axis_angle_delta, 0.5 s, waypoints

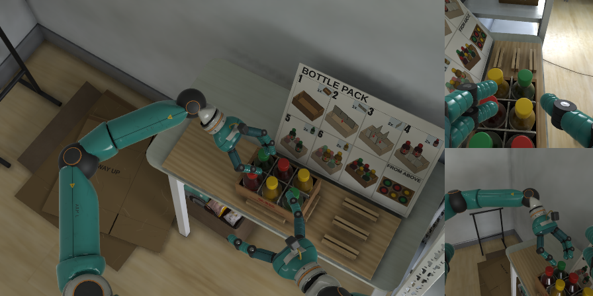R 385 -49 455, 47 85 -24, 88 -48 3, 126, tips 0 -75 146, 12 74 147, -12 74 147. L 589 54 236, -3 -80 -60, -100 4 -1, 42, tips 0 30 145, 12 -29 147, -12 -29 146. Camera 2 -255 1768, 34 25 -91, 45 -89 -7

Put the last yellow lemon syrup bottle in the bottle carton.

done
